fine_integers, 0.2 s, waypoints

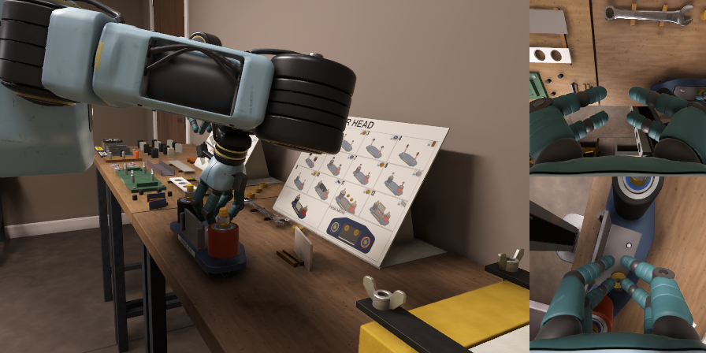R 341 -14 77, -10 31 -94, 95 31 0, 7, tips 19 -11 131, 19 11 131, -19 11 131, -19 -11 132. L 423 261 206, 0 -1 -100, 2 -100 1, 24, tips 19 20 109, 19 -20 109, -19 -19 109, -19 20 109. Base. Camera 62 -745 334, 46 86 -21, 88 -47 3
34098,-1374,7687,-16807,-23131,-2876,678,1870,-1148,13119,1857,1149,13081,-1857,1109,13134,-1857,-1137,13161,42270,26114,20561,31344,248,5,2366,1861,1986,10918,1857,-2000,10940,-1857,-1948,10910,-1857,1954,10934,0,0,0

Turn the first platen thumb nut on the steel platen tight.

34115,-1348,7044,-16976,-23036,-2830,667,1913,-1170,13099,1857,1174,13091,-1857,1099,13137,-1857,-1174,13176,42292,26120,20543,31393,92,32,2394,1860,2013,10917,1857,-2024,10926,-1857,-1978,10821,-1857,1972,10849,9,-34,0
